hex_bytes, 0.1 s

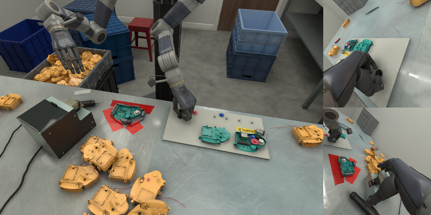R -327 418 639, 19 94 -29, 51 -34 -79, 96, tips 15 -12 123, 21 106 124, 4 106 125, -13 107 122, -28 104 102. L 85 602 542, 0 100 -1, -61 0 79, 10, tips 18 -29 106, 18 -65 108, 6 -44 74, -10 -41 66, -22 -39 59. Base. Camera 611, 0 71 70, 100 0 0

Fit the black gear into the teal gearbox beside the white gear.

800800800800800800000800800800800800800800800800800800800800800800800800800800800800F298007BF80080D840801800800800800800800800800800800800800
